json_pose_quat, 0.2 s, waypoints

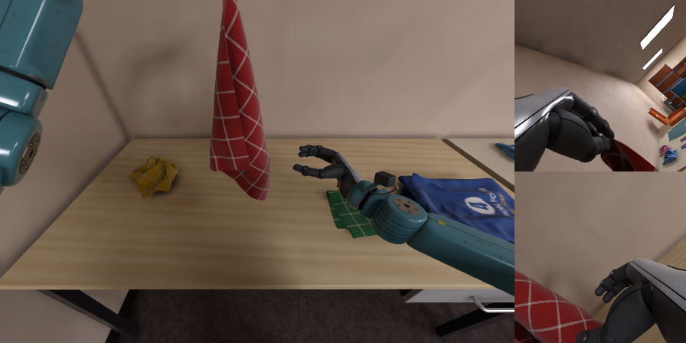R 549 -110 1059, 35 94 0, 94 -35 0, 55, tips 15 12 124, 21 82 125, 4 82 125. L 600 50 1376, 17 -80 -57, -12 56 -82, 0, tips 14 -43 123, 23 -50 124, 4 -51 124. Base. Head 0 40. Camera 165 0 1342, 77 0 -64, 0 -100 0
{"right": {"position": [0.549, -0.110, 1.059], "rotation": [0.406, -0.581, -0.403, -0.579], "gripper": 0.055, "thumb": [0.015, 0.012, 0.124], "index": [0.021, 0.082, 0.125], "middle": [0.004, 0.082, 0.125]}, "left": {"position": [0.600, 0.050, 1.376], "rotation": [0.048, -0.093, 0.882, -0.460], "gripper": 0.000, "thumb": [0.014, -0.043, 0.123], "index": [0.023, -0.050, 0.124], "middle": [0.004, -0.051, 0.124]}, "base": [0.000, 0.000, 0.000], "head": [-0.001, 0.698]}

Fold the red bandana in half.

{"right": {"index": [0.021, 0.081, 0.125]}, "left": {"rotation": [0.049, -0.094, 0.882, -0.459], "thumb": [0.018, -0.066, 0.112], "index": [0.020, -0.037, 0.118], "middle": [0.005, -0.045, 0.121]}}
